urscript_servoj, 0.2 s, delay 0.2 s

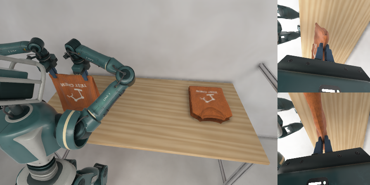R joints 124 38 -83 108 -62 104 -15, 370 -130 1213, 13 1 -99, 99 -1 13, 8. L joints 139 27 -102 103 -53 90 160, 373 72 1212, 14 0 -99, 99 -3 14, 7. Torso joints 402. Base. Camera -308 -576 1751, 73 15 -67, 17 -99 -4
servoj([2.1658, 0.6643, -1.4539, 1.8762, -1.0814, 1.8196, -0.2626]) # right
rq_move(237) # right
servoj([2.4330, 0.4699, -1.7814, 1.7960, -0.9212, 1.5746, 2.7997]) # left
rq_move(238) # left
set_torso([0.402])
set_base([0.000, 0.000, 0.0000])

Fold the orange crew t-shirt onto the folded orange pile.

servoj([2.2050, 0.6704, -1.5014, 1.8782, -1.0674, 1.7853, -0.2969]) # right
rq_move(245) # right
servoj([2.4387, 0.4694, -1.7829, 1.8011, -0.9160, 1.5748, 2.8209]) # left
rq_move(244) # left
